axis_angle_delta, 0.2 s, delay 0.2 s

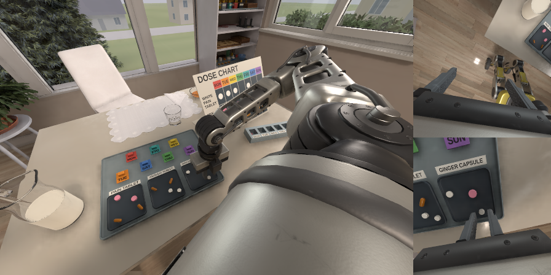R 254 -252 793, 0 0 -100, -33 -94 0, 25. L 221 337 1107, 0 0 -100, 0 -100 0, 110. Base. Head -48 46. Camera 94 -60 1234, 47 -52 -72, -74 -67 0

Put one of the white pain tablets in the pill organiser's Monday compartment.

right position: 0.0 0.0 -0.3; rotation: 0.94 -0.32 -0.07 0.2
left position: 0.0 0.0 0.0
base: 0.0 0.0 0.0
